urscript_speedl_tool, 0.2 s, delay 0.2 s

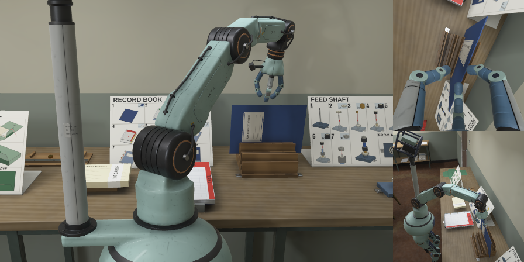R 270 372 1434, -12 99 11, 16 -9 98, 36, tips 0 -26 147, 23 13 146, -23 13 146. Base. Camera 683, 0 34 94, 100 -1 0

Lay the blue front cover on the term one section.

speedl(in_tool([-0.025, 0.034, 0.015, -0.20, -0.15, -0.33]), a=5)
rq_move(190)
set_thumb([0.000, 0.000, 0.000])
set_index([0.000, 0.000, 0.000])
set_middle([0.000, 0.000, 0.000])
set_base([0.000, 0.000, 0.00])
